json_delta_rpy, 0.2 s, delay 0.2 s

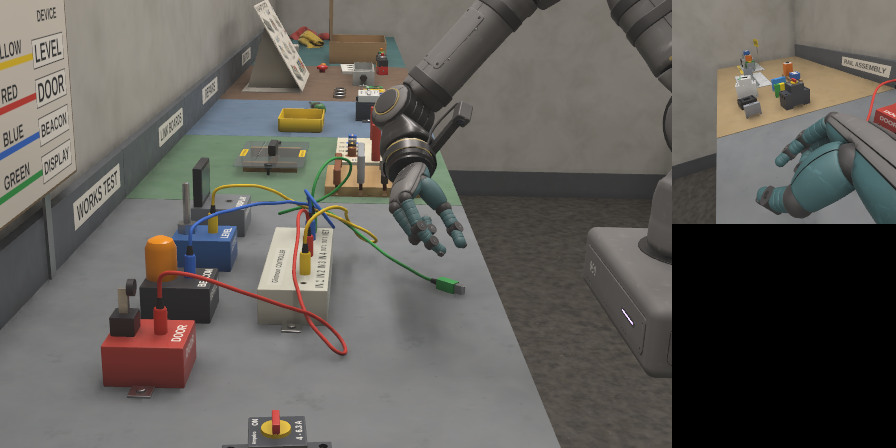R 374 74 979, -58 50 -64, 65 76 0, 15, tips 13 20 105, 13 58 105, 5 36 62. Base. Camera 474 1023 1290, 3 -96 -29, -100 -3 1

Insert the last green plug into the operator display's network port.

{"arm": {"position": {"x": -0.1, "y": -1.8, "z": 0.2}}, "base": {"forward": 2.7, "left": -37.1, "turn_left": 0.0}}
